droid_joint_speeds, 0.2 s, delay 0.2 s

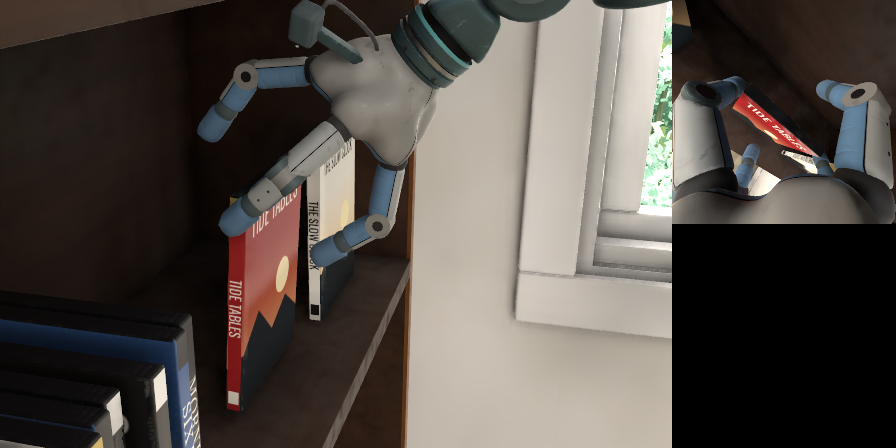R joints 16 -94 1 104 27 30 99, 456 395 186, 52 51 -68, 71 -71 0, 131, tips 0 -74 157, 68 0 158, 0 76 157, -68 0 158. Torso joints 419. Camera -116 663 387, 81 -47 -35, -50 -87 0

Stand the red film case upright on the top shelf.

[-0.05, 0.12, 0.07, -0.14, -0.07, 0.25, -0.04, 0.28, 0.000, 0.000, 0.000, 0.000, 0.000, 0.000, 0.000, 0.000, 0.000, 0.000, 0.000, 0.000, 0.000]
